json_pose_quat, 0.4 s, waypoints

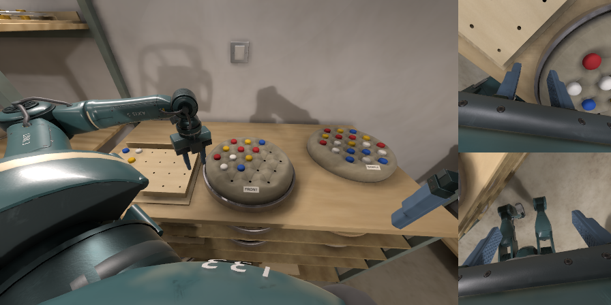R 323 -141 272, 0 0 -100, 0 -100 0, 110. L 332 364 116, 0 0 -100, 92 -39 0, 42. Base. Head 36 40. Camera 98 51 478, 62 45 -64, 59 -80 0
{"right": {"position": [0.323, -0.141, 0.272], "rotation": [0.001, -1.000, 0.000, 0.000], "gripper": 0.110}, "left": {"position": [0.332, 0.364, 0.116], "rotation": [0.001, -0.833, -0.553, 0.002], "gripper": 0.042}, "base": [0.000, 0.000, 0.000], "head": [0.636, 0.700]}

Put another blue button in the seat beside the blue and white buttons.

{"left": {"position": [0.234, 0.479, 0.115], "rotation": [0.003, -0.833, -0.553, 0.002]}}
